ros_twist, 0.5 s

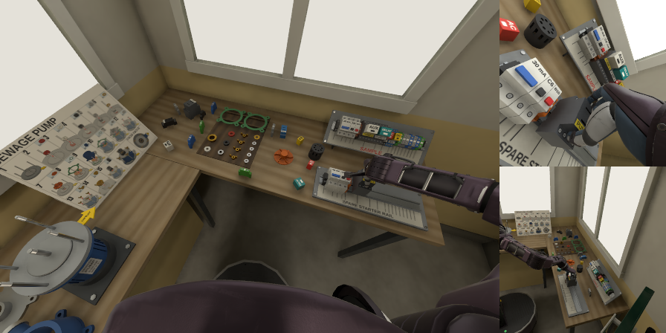R 487 -393 104, -9 -32 -94, 96 -27 0, 31, tips 13 10 105, 13 69 105, 5 38 52, -9 36 47, -18 35 43. Base. Camera 123 2 667, 56 5 -83, 8 -100 0

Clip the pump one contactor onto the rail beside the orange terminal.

twist: {linear: {x: -0.001, y: -0.001, z: -0.015}, angular: {x: 0.00, y: 0.00, z: -0.01}}
gripper: {position: 0.016}
thumb: {thumb_x: 0.000, thumb_y: 0.000, thumb_z: 0.000}
index: {index_x: 0.000, index_y: 0.000, index_z: 0.000}
middle: {middle_x: 0.000, middle_y: 0.000, middle_z: 0.000}
ring: {ring_x: 0.000, ring_y: 0.000, ring_z: 0.000}
little: {little_x: 0.000, little_y: 0.000, little_z: 0.000}
cmd_vel: {linear: {x: 0.000, y: 0.000}, angular: {z: 0.000}}
